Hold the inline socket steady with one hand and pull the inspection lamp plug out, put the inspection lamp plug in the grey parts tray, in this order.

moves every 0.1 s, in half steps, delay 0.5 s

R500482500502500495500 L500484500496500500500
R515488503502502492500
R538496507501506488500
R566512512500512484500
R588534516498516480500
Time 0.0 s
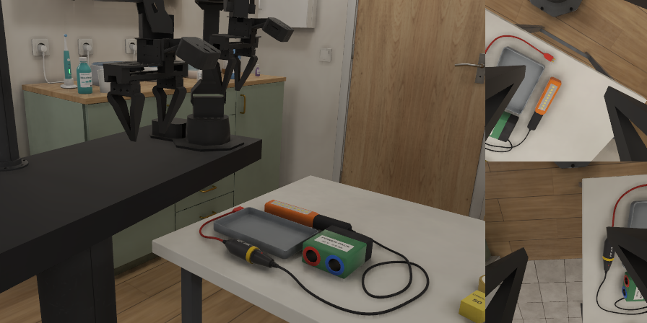C516 R468542420499600499548501588066 L497533480499600501548499588066

R602550516498518479500
R610558514496520480500
R610564514496520480500
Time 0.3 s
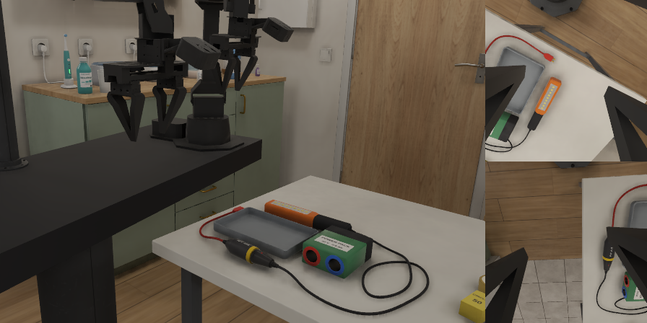C516 R468542420499600499548501588066 L497533480499600501548499588066

R605572514496520480500
R596580514497518481500
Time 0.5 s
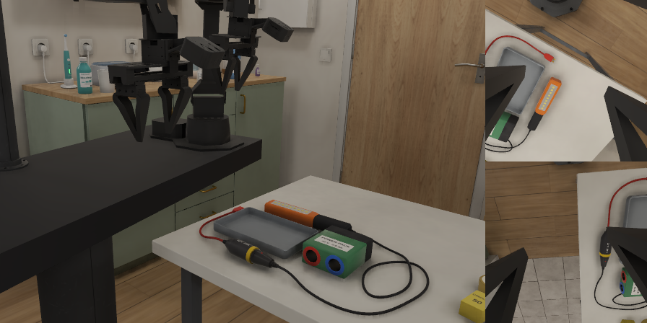C516 R471543420501600499549500587066 L497533480499600501548499588066

R586586513497518481500
R566588508497514486500
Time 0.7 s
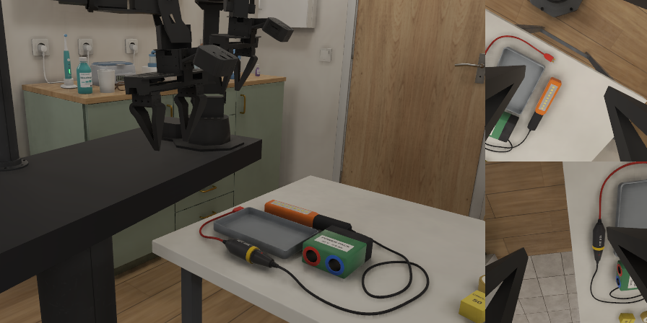C516 R477546422505600499553498585066 L497533480499600501548499588066

R541586501496512488500
R523566497
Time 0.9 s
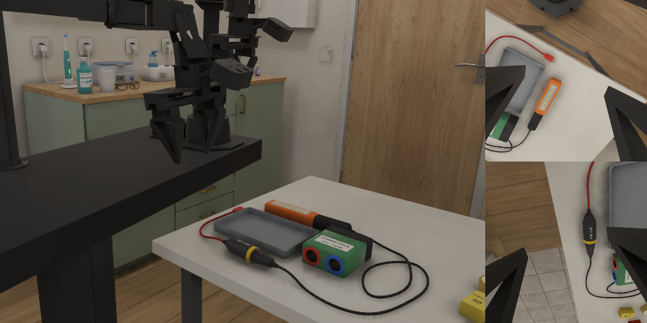C516 R485551423510599497557497582066 L497533480499600501548499588066

R512538496
hold
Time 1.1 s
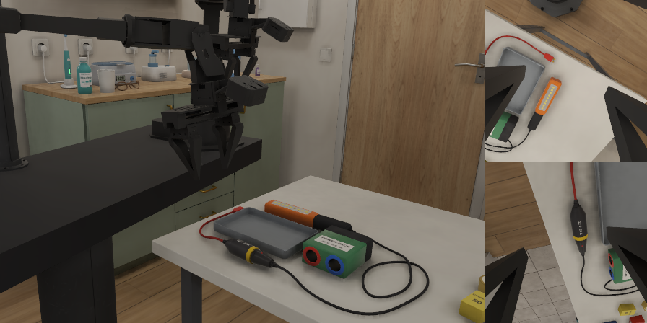C516 R494560424515599494562495578066 L497533480499600501548499588066

R504500498499500498500
hold
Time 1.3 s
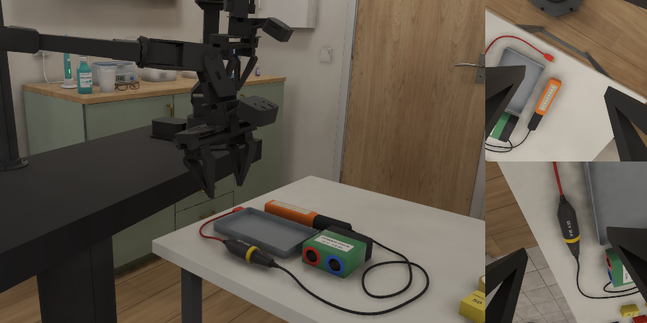C516 R498566425517598493565494576066 L497533480499600501548499588066

R503492501499500498493
R507500496
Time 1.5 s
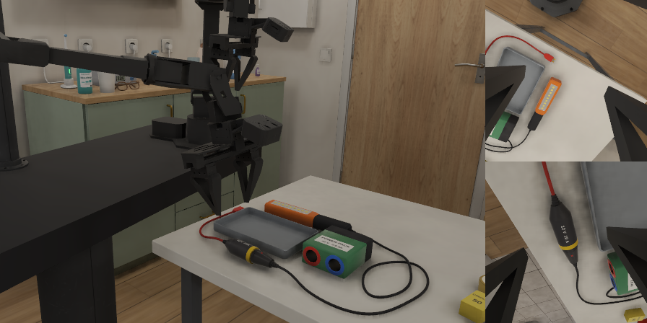C516 R502575424519598491568494573066 L497533480499600501548499588066

R514518488497498495493
R520538482496498493500
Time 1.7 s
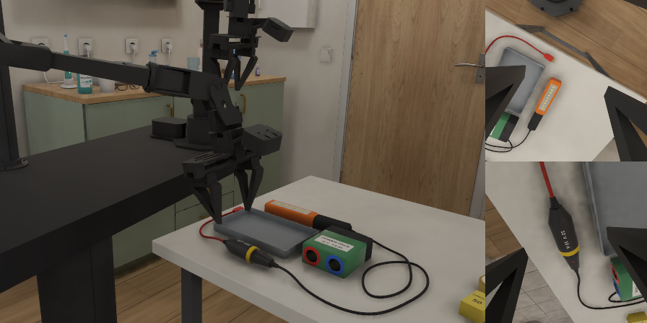C516 R502577424520598491568494573066 L497533480499600501548499588066

R522558477493498492500
R517562477
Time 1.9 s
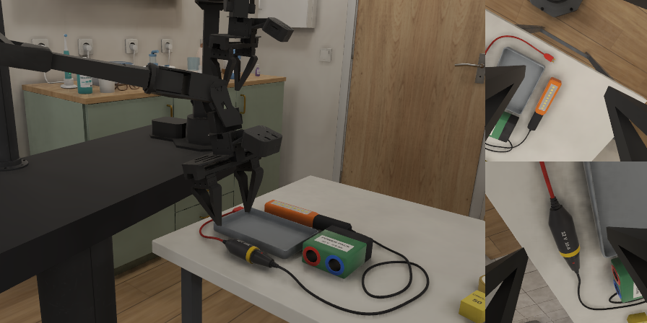C516 R502578424519598490568494573066 L497533480499600501548499588066

R511554483
R509534488
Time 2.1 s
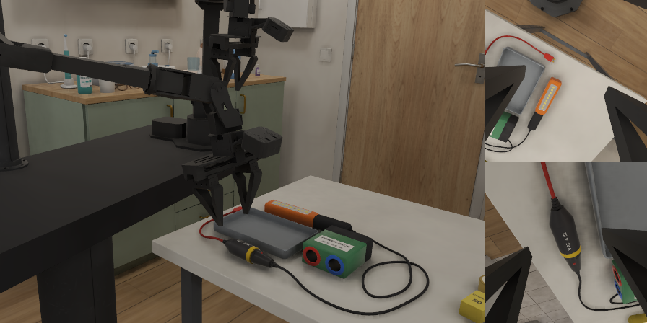C516 R502578424519598490568494573059 L497533480499600501548499588066

R508516493
hold
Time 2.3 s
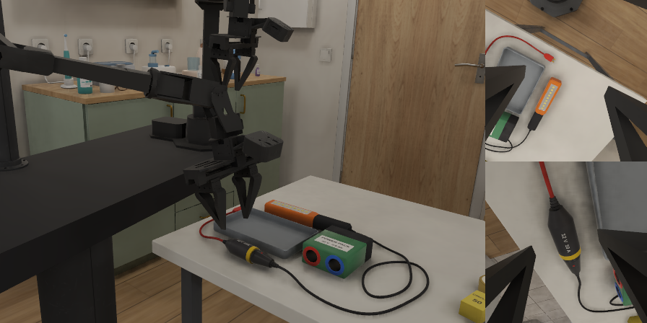C516 R502580424520597490567494574052 L497533480499600501548499588066

R505496497501500497460
R505492497501500497460
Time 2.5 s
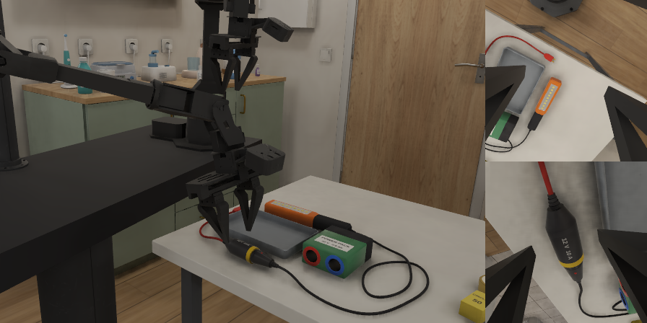C516 R504586422521597488567495574052 L497533480499600501548499588066

R505490497501500497462
hold
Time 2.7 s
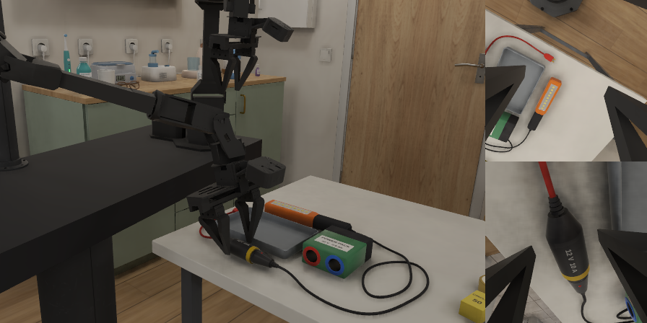C516 R504590421522597487567495574052 L497533480499600501548499588066

hold
hold
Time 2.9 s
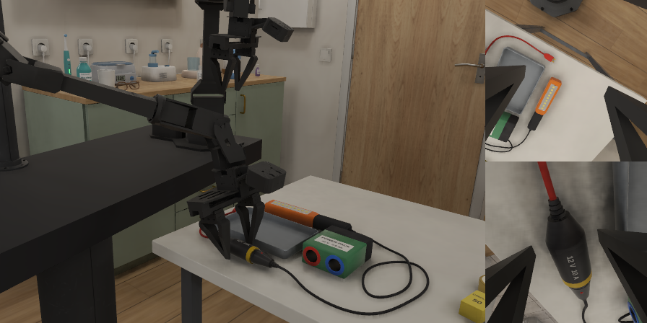C516 R504592421522597487567495574052 L497533480499600501548499588066

R514446504500496491500 L505484502489506501500
R523408513500490487500 L511484503484512504500
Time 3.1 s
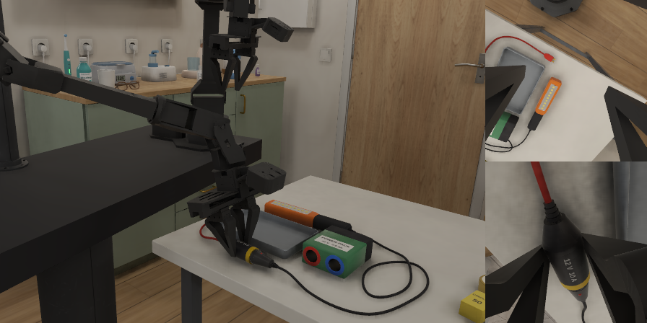C516 R505592421522597487566495575027 L497533480499600501548499588066

R528398522493476488500 L521490505479518507500
R532402530489464488500 L525490505476524511500
R531418536486456487500 L529494503474528512500
R529438537484452488500 L530500500474530512497
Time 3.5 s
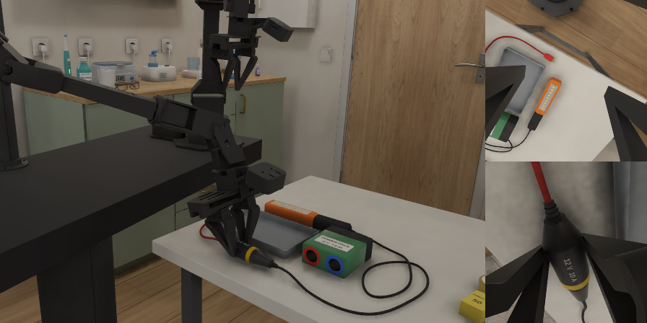C516 R505592421522597487566495575027 L497533480499600501548499588066

R527456538483452489500 L529512498477530512500
R526468540483452489500 L529522496478528514500
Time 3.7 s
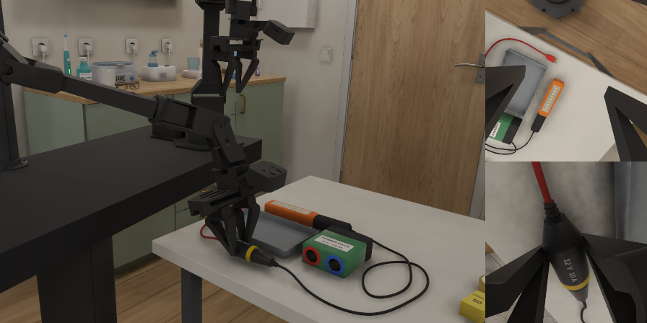C516 R505590421522597486565496576027 L498535480498600499552502586066

R525476541483452489500 L529528496481528515500
R524478544483452489500 L531536495482528517500
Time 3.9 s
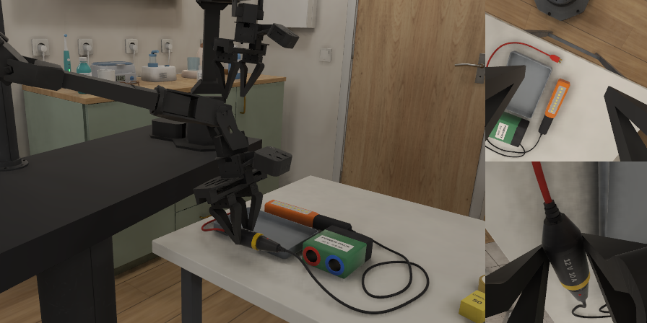C516 R507585423524596485556498583027 L500536480494600495557507582066

R522478545483452489500 L531542495483528516500
R520478546483452489500 L531544495483530516497
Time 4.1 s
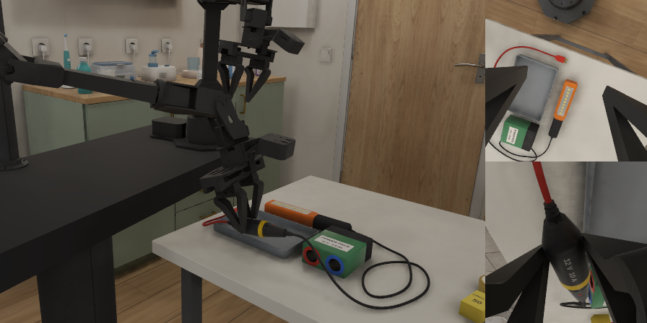C516 R508582425528595485545501589027 L502538479490599492564513576063

R516480546483452489500 L532540496483528516500
R515482544484452491500 L531536495481530515500
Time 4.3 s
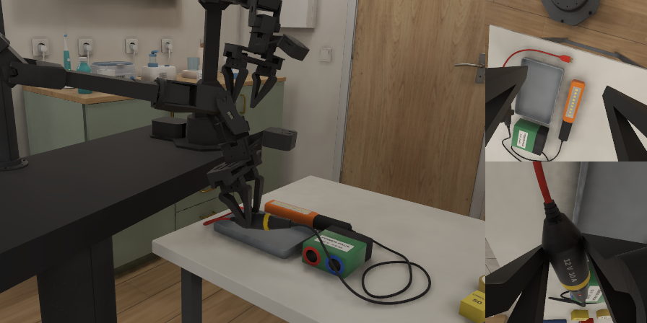C516 R510581427532593484533505594027 L504541479485598488570519569063

R512478543484452491500 L534528491481528515500
R509472543484452488500 L535522488480530513500
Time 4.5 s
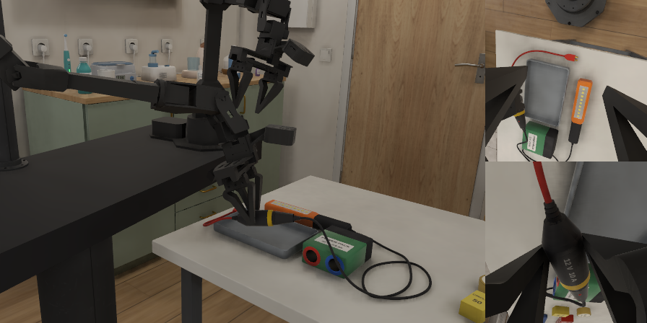C516 R511581430535592483521510597027 L507543478480597485574525562063

R509452545485454485500 L535520488480530513500
R506438545486454483500 L535516485478530514497
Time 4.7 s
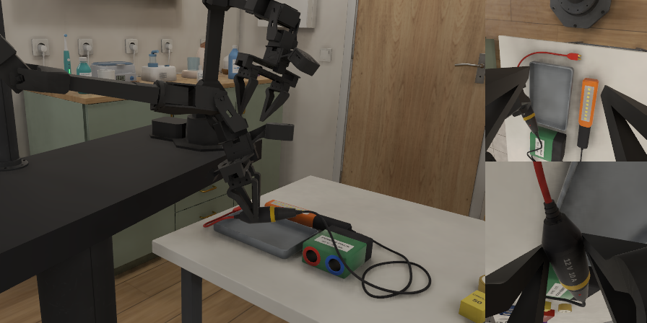C516 R512581433538591483508514599027 L509547478475595483578531554060

R504420546488452482500 L534520484478530514500
R504408546490452481500 L533522485481530515500
